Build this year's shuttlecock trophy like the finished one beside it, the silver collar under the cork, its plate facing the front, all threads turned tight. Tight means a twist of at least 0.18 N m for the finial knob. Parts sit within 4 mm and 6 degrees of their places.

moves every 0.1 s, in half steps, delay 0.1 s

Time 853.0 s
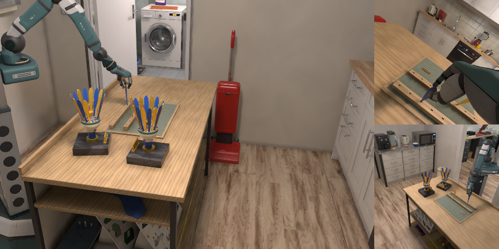C526 R419679735505598519599498488006t515532624i516562626m506544574e342554719

Rt500505500i501494500
Rt500505500i500494500
Rt500504500i500494500
Rt499505500i500495499
Rt500501499
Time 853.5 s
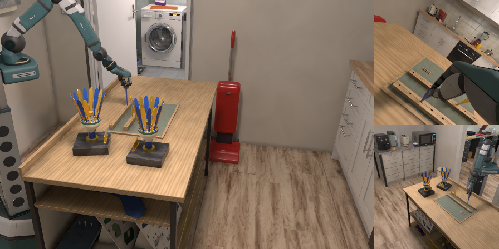C526 R419679735505598519599498488000t516539625i516554626m506544574e342554719

Rt500505498i501494498m500500499
Rt501510496i501493497m500500497
Ri501494498
Rt501509497m500500497
R500496500m500500497
R500480500m500500497
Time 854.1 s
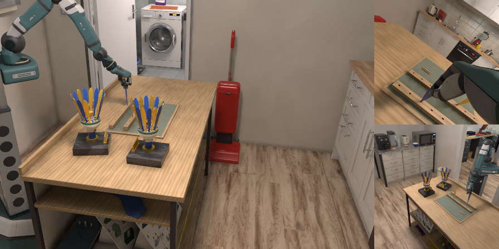C526 R419679735505598519599498488000t516538624i517551625m506544571e342554719

R499462499
R496448493i501495498m500500497
R496442482500504500500
R495442457501510504500
R494442433501514507500i501496498m500500497
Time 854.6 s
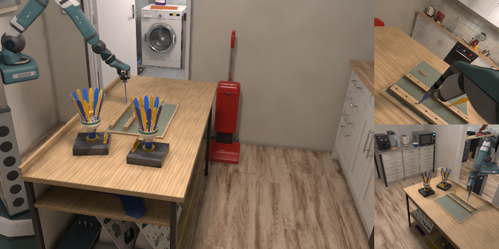C526 R419668732505598519599498486000t515538625i517550625m506544566e335548717

R490444418500518508500
R490444409500520508500
R490446406500520508500m500501498
R490446406501520510500
R489446405501520510500
